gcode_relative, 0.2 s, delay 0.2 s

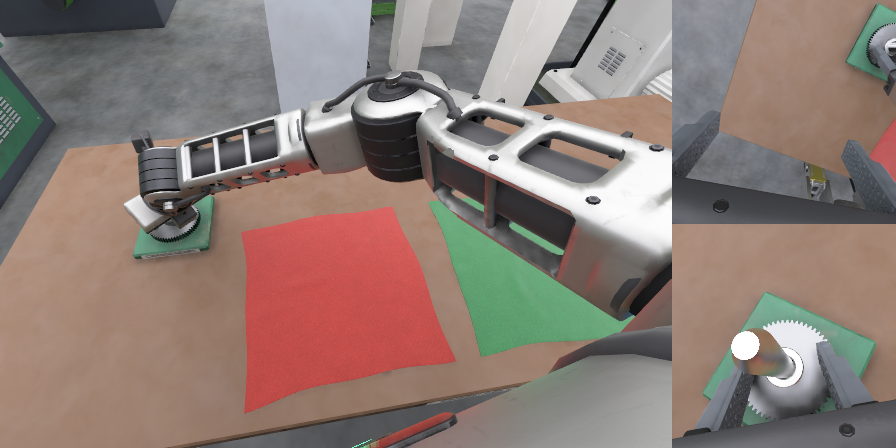R 557 143 894, 52 30 -80, 50 -86 0, 58. L 437 352 1152, 0 0 -100, 0 -100 0, 110. Base. Head -19 52. Camera 111 -24 1332, 58 -20 -79, -32 -95 0

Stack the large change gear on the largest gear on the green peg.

T1 G91 G1 X-0.1 Y-0.2 Z3.8
